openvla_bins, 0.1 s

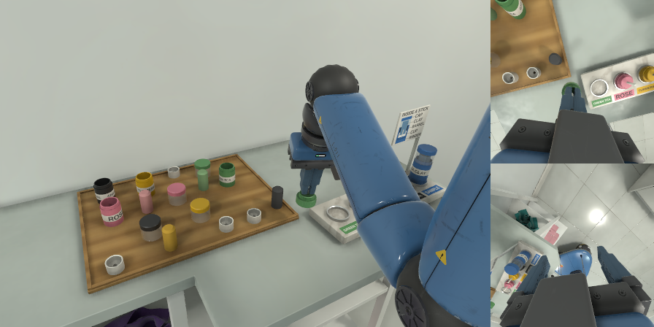R 662 -113 736, -1 86 51, 97 13 -21, 94. L 127 45 651, -3 71 70, 100 -1 5, 4. Base. Camera 475, 1 -86 -51

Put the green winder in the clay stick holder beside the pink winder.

128 128 128 128 128 128 255 144 128 131 128 136 133 1 128 128 128
